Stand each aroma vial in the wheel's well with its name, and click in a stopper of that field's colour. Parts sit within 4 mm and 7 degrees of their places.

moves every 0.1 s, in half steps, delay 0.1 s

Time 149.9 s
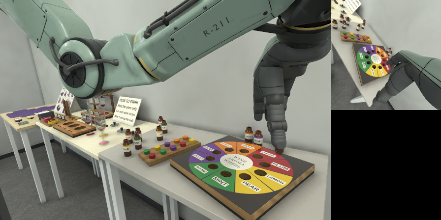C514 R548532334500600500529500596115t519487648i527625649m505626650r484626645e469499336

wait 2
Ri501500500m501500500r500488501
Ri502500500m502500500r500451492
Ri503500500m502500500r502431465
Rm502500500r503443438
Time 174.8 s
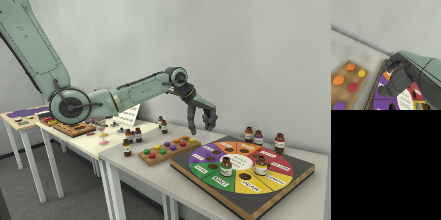C514 R531569436501600499586500550058t519517649i531595650m508595650r486548580e431522378

R444498588502492501500
R444496588502492501500
R445496586500492500500
R445496586500492500500
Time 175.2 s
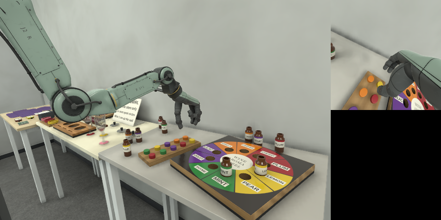C514 R518568455500600500583500555058t519517649i531595650m508595650r486548580e428522382

R445496586502492501500
R445496589502492501500
R444496588502492501500
R444496588502492501500
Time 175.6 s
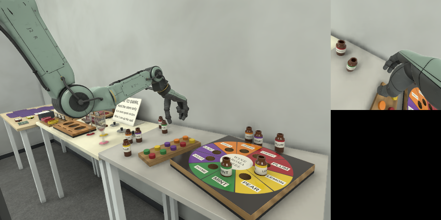C514 R505567477500600500579500561058t519517649i531595650m508595650r486548580e427520391

R446498584500492500500
R450502577500492500500
R458510566502494501500
R476516539
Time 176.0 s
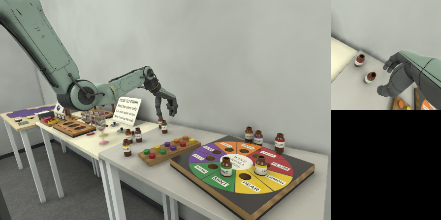C514 R493568495500600499576500565058t519517649i531595650m508595650r486548580e427517400

R490518513
R499514502
R501508498
hold
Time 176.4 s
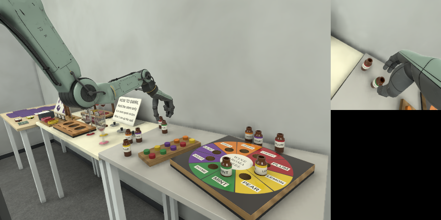C514 R491571499500600500575500566058t519517649i531595650m508595650r486548580e427517401

R500502500
hold
hold
hold
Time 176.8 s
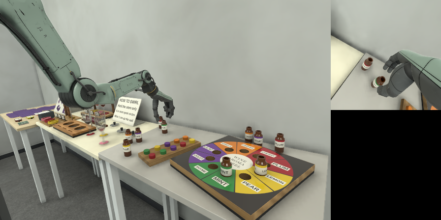C514 R491571498500600500575500566058t519517649i531595650m508595650r486548580e427517401

R500508500t500504500i500497500m500496500
R500518500t500505500i500495500m500495500
R500532500t500505500i500495500m500495500
R500540500t500505500i500495500m500495500
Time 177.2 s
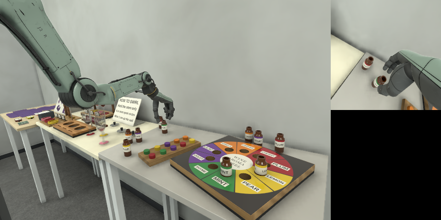C514 R491575498500600500575500566049t519522649i531590650m508590650r486548580e427517401

R500534500t500504500i500495500m500495500
R500522500t500504500i500495500m500495500
R498512499t500505500i500495500m500495500
Rt500505500i500495500m500495500
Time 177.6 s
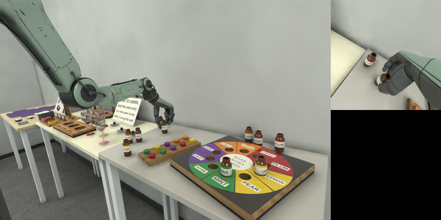C514 R491581498500600500575500566039t520526649i531585650m508584650r486548580e427517401

Rt500505500i500495500m500495500
Rt500505500i500495500m500495500
Rt500505500i500495500m500495500
Rt500501500i500495500m500499500
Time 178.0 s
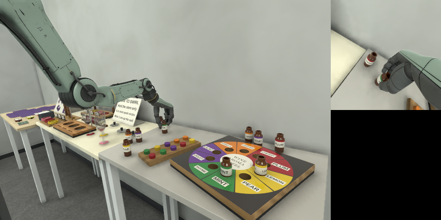C514 R491581498500600500575500566028t520531649i531578650m508579650r486548580e427517401

Ri500495500m500500499
Rt500505499i500499500m500498499
Rt500510498i500499499m500496499r500500498
Rt501511498i499498499m500495499r500500496
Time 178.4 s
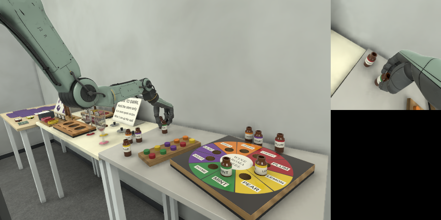C514 R491581498500600500575500566026t520531649i531576650m508578650r486548580e427517401

Ri499497499
Rr500500496
R500498500i500496499r500500497
R500488500m500494498r500500497
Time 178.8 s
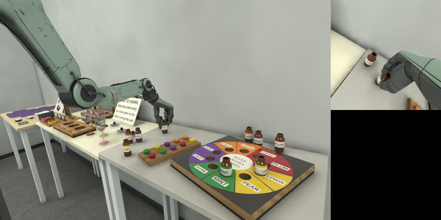C514 R491581498500600500575500566025t520533649i531577650m508578650r487549575e427517401

R502474497r500501497
R507454483t501510498i499496499r500501497
R516442463500502500500r500501497
R526456437500506500500t501511497i499496499m499494498r500501497
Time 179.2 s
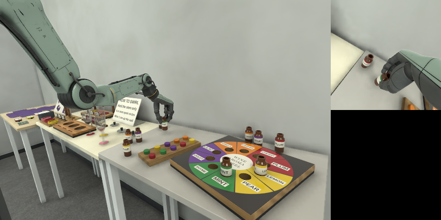C514 R492574496500600500576500566025t520533649i531576650m509578650r486550571e427518400

R534478416499508502500t501512497i499495499m499493498
R537492406499508502500r500501498
R540496405498508499500t500511497r500502499
R538498404498508499500
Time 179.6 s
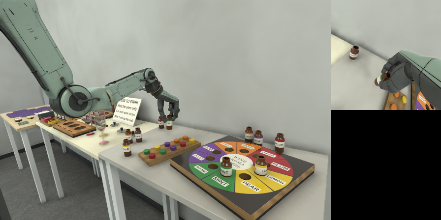C514 R500569475500600500580500561024t520533649i531576650m508578650r486551567e424522387

R538498404498508499500
R538498404500508500500
R540496405499508502500
R540496405497508501500
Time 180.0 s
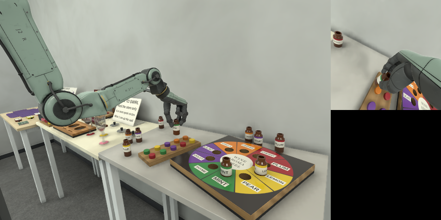C514 R508568456500600501583500556024t520533649i531576650m508578650r486552567e422524380

R539498407498508499500
R537498406498508499500
R537496406498508499500
R537496406500508500500
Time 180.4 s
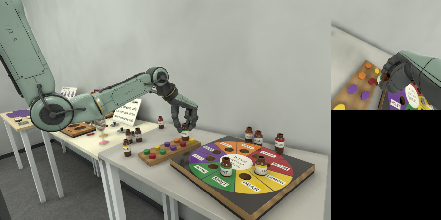C514 R516568435500600500586500551024t520533649i531576650m508578650r486552567e420525373

R538498404500508500500
R540498405498508499500
R539496407498510499500
R539496407497510501500
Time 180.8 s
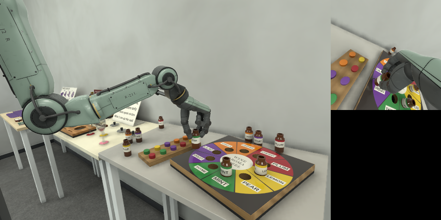C514 R525567414500600501589500546024t520533649i531576650m508578650r486552567e419525370

R539498407497508501500
R535504414498506499500
R529510429498506499500
R516516459
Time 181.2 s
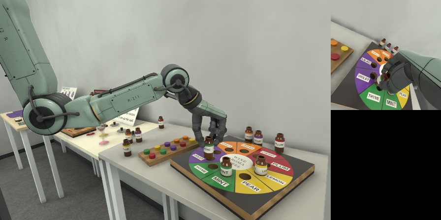C514 R533568394500600500591500541024t520533649i531576650m508578650r486552567e423525367

R505518487
R501514498
R500508500
hold
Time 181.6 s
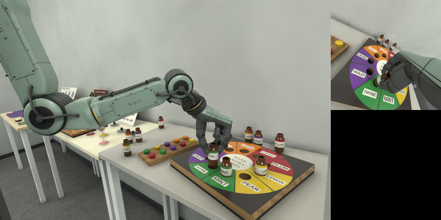C514 R534571391500600500592500540024t520533649i531576650m508578650r486552567e424525366

hold
hold
R500508500
R500516500
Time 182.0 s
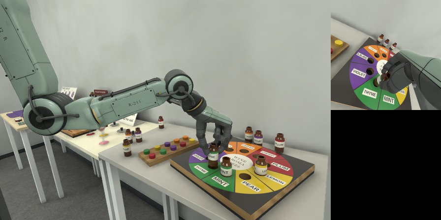C514 R534571391500600500592500540024t520533649i531576650m508578650r486552567e424525366

R500522500
R500524500
R500524500t500510498i499495498m500493497
R498520499
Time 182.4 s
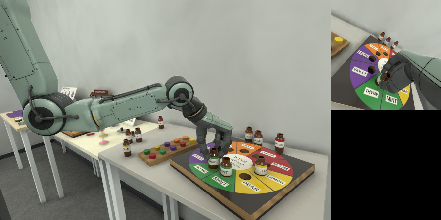C514 R534577391500600500592500540024t520533649i531576650m508578650r486552567e423525366

R500510500
R500504500
hold
hold
R500502500t500506499i500498500m500497499
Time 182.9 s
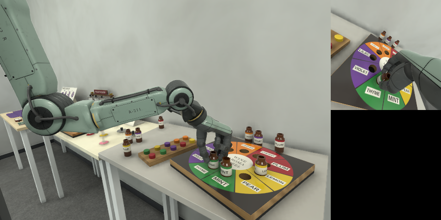C514 R534579391500600500592500540024t520532649i530575649m508577650r486552567e423525366

Rt500499500i500499500m500499500
Ri500501500m500501500
hold
Rt500500499i500502500m500501500
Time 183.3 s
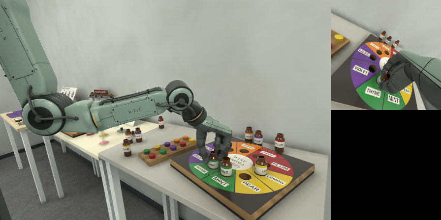C514 R534579391500600500592500540027t520530649i531576650m508578650r486552567e423525366

R500502500t500499500m500502500
Rt500495500i500505500m500506500r500500501
R500498500t500492500i500509500m500509500r500498505
R500488500t500491500i500512500m500510500r500499506
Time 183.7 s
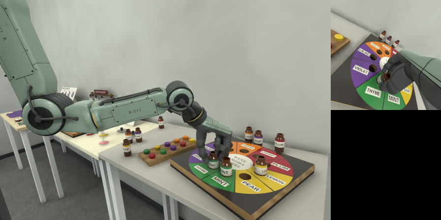C514 R534579391500600500592500540034t520527649i531580650m508583650r486552568e423525366

R499474502t500491500i500512500m500510500r500499506
R489454512500498500500i500509500m500507500r500499506
R476442526500494500500t500497500r500498505
R457460547500490500500r500498504
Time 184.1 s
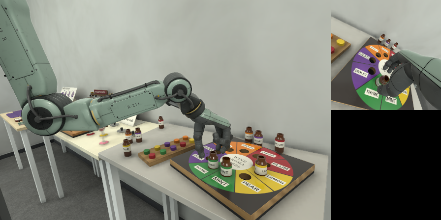C514 R533571392500600500591500541057t519518649i531594650m508594650r487550577e422525366

R440482565500486500500
R431496574502484501500
R430498575502482501500
R431500574501482503500
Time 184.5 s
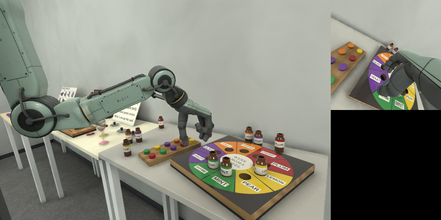C514 R520567407501600500586499550058t519517649i531595650m508595650r487548579e415526367

R431500574501484503500
R431500574502484501500
R431498574502482501500
R431500574502482501500
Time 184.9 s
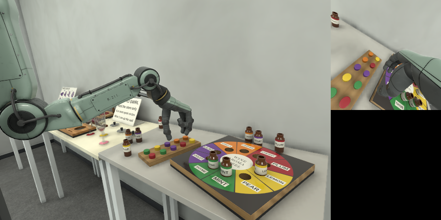C514 R504567423500600499579500561058t519517649i531595650m508595650r487548579e407526366

R433500575502484501500
R431500574502484501500
R431500574502482501500
R430500575502482501500
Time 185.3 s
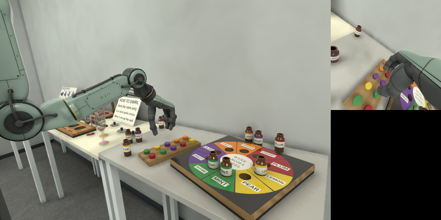C514 R487567441501600500570500572058t519517649i531595650m508595650r487548579e404526363

R433498575502484501500
R433498575502484501500
R433500575501482503500
R433500575501482503500
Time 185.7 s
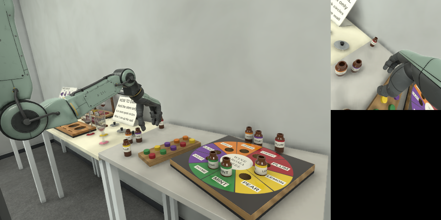C514 R474567456501600499561500579058t519517649i531595650m508595650r487548579e405526364

R434500573502484501500
R438506566502486501500
R449514554502488501500
R471518532502492501500
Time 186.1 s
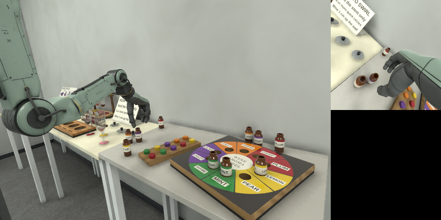C514 R460568471501600499552500586058t519517649i531595650m508595650r487548579e407526368

R490518513
R501514503
R502508501
hold
